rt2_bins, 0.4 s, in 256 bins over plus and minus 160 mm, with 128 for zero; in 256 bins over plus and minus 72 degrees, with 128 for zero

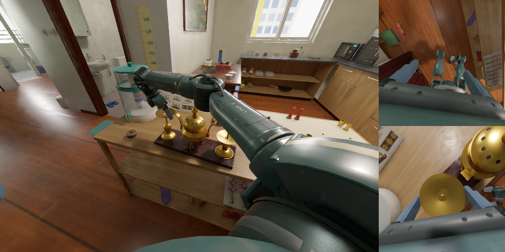R 636 -300 185, 0 -38 -93, -100 1 0, 103. L 314 160 356, 0 0 -100, 0 -100 0, 110. Base. Head -37 36. Camera 99 -53 518, 65 -49 -59, -60 -80 0

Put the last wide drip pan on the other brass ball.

0 128 128 119 128 128 128 37 128 128 128 128 128 128 0 128 128 128 128 128
